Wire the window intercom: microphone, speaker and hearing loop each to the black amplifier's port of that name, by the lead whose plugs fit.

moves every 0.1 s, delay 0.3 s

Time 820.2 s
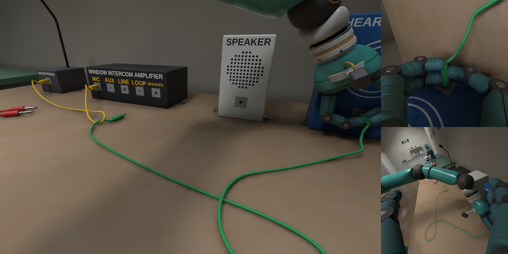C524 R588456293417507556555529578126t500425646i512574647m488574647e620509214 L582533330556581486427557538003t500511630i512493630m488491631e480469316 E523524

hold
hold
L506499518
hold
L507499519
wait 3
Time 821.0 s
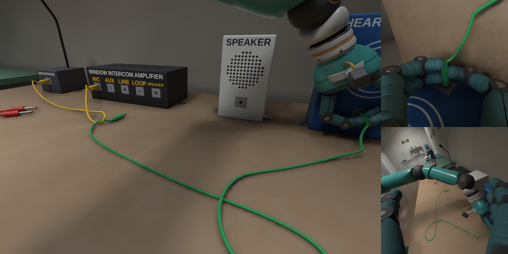C524 R588456293417507556555529578126t500425646i512574647m488574647e620509215 L582533330556581486427557538003t500512630i512492630m488491631e481470316 E523524

L505499514
L503499510
L502499506e499494501
L501499502
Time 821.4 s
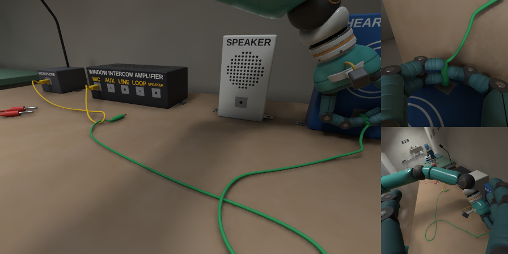C524 R588456293417507556555529578126t500425646i512574647m488574647e620509215 L583533330556581486427557538003t500512630i512492630m488491631e481470316 E523524

L499500498
L498500494
L497501489
L496501486
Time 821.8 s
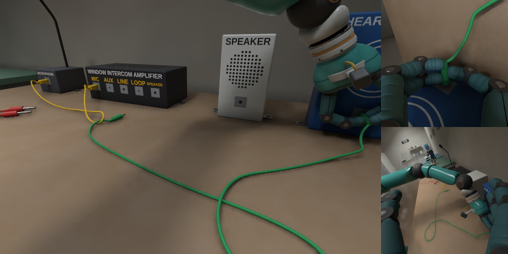C524 R588456293417507556555529578126t500425646i512574647m488574647e620509214 L582533329557581488427557538003t500512630i512493630m488491631e479468316 E523524

L497500490m500522485
L499499497t500478483i500517488m500520487
Lt500481486i500515490m500517489
Lt500482487i500515491
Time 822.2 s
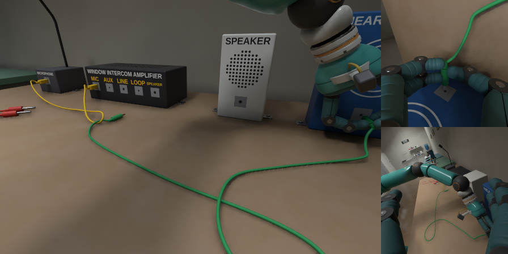C524 R588456293417507556555529578126t500425646i512574647m488574647e620509214 L581533325558581488427557538002t500511630i512493631m488491632e477466317 E523524

L500500501499500501500
L501499504496502502500
L502500507494503503500
L502500506495502502500
